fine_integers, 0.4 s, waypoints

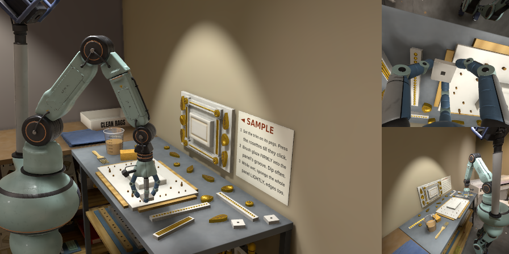R 312 -229 68, -1 0 -100, 30 95 -1, 49, tips 0 -33 146, 27 15 147, -29 16 146. Base. Camera -226 -1560 755, 47 84 -27, 88 -48 1
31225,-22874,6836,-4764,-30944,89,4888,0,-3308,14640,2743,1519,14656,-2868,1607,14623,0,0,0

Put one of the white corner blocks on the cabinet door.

30462,-8023,6849,-4438,-31004,26,3419,0,-2843,14464,2021,1130,14446,-2158,1291,14406,-8,-8,1
